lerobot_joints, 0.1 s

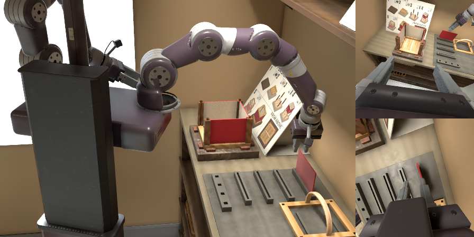R joints 71 59 21 64 33 39 -110, 293 -637 996, 34 7 -94, 21 -98 0, 26. L joints -14 -11 64 117 124 51 9, 335 -29 1170, 37 -75 -54, -90 -44 -1, 94. Torso joints 904. Base. Camera -1060 -523 1762, 87 21 -45, 24 -97 0
{"right_j1.pos": 71.2, "right_j2.pos": 58.6, "right_j3.pos": 21.1, "right_j4.pos": 63.7, "right_j5.pos": 33.0, "right_j6.pos": 38.8, "right_j7.pos": -109.7, "right_grip.pos": 28, "left_j1.pos": -13.8, "left_j2.pos": -11.4, "left_j3.pos": 64.2, "left_j4.pos": 117.3, "left_j5.pos": 124.4, "left_j6.pos": 51.4, "left_j7.pos": 9.1, "left_grip.pos": 100, "t1.pos": 903.7, "forward.pos": 0.0, "left.pos": 0.0, "turn_left.pos": 0.0}

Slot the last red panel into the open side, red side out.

{"right_j1.pos": 74.4, "right_j2.pos": 66.0, "right_j3.pos": 16.3, "right_j4.pos": 55.4, "right_j5.pos": 27.3, "right_j6.pos": 46.4, "right_j7.pos": -112.7, "right_grip.pos": 28, "left_j1.pos": -13.7, "left_j2.pos": -11.4, "left_j3.pos": 64.2, "left_j4.pos": 117.3, "left_j5.pos": 124.4, "left_j6.pos": 51.4, "left_j7.pos": 9.1, "left_grip.pos": 100, "t1.pos": 903.7, "forward.pos": -0.1, "left.pos": -0.2, "turn_left.pos": 0.0}
